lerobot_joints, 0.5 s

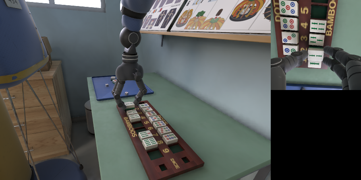R joints 106 34 -123 133 -64 -7 -2, 526 -149 854, 0 0 -100, -100 -10 0, 36, tips 0 -30 176, 15 28 178, -15 28 178. Torso joints 689. Camera 405 -655 1141, 25 88 -40, 96 -26 3
{"j1.pos": 105.9, "j2.pos": 34.2, "j3.pos": -123.1, "j4.pos": 133.3, "j5.pos": -63.9, "j6.pos": -6.5, "j7.pos": -1.7, "grip.pos": 24, "thumb_x.pos": 0.0, "thumb_y.pos": -30.2, "thumb_z.pos": 176.2, "index_x.pos": 15.2, "index_y.pos": 28.2, "index_z.pos": 178.2, "middle_x.pos": -15.2, "middle_y.pos": 28.3, "middle_z.pos": 178.1, "t1.pos": 688.7}

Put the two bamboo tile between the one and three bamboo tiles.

{"j1.pos": 105.3, "j2.pos": 34.1, "j3.pos": -123.3, "j4.pos": 133.2, "j5.pos": -63.8, "j6.pos": -7.3, "j7.pos": -1.6, "grip.pos": 14, "thumb_x.pos": 0.0, "thumb_y.pos": -23.8, "thumb_z.pos": 174.5, "index_x.pos": 15.2, "index_y.pos": 23.8, "index_z.pos": 176.9, "middle_x.pos": -15.2, "middle_y.pos": 23.4, "middle_z.pos": 177.0, "t1.pos": 688.7}
